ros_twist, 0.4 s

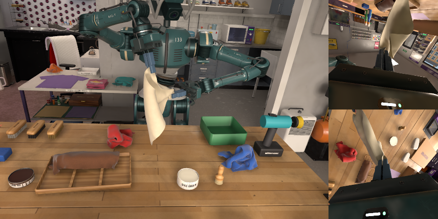R 545 -70 382, 21 25 -95, 63 71 33, 2. L 415 29 235, 55 -83 -7, 83 55 0, 2. Base. Camera 1352 -60 604, -90 5 -43, 3 100 6

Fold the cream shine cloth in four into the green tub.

right_twist: {linear: {x: -0.018, y: -0.012, z: -0.008}, angular: {x: 0.22, y: 0.09, z: -0.06}}
right_gripper: {position: 0.000}
left_twist: {linear: {x: 0.005, y: 0.044, z: 0.016}, angular: {x: 0.05, y: 0.05, z: -0.25}}
left_gripper: {position: 0.000}
cmd_vel: {linear: {x: 0.000, y: 0.000}, angular: {z: 0.000}}
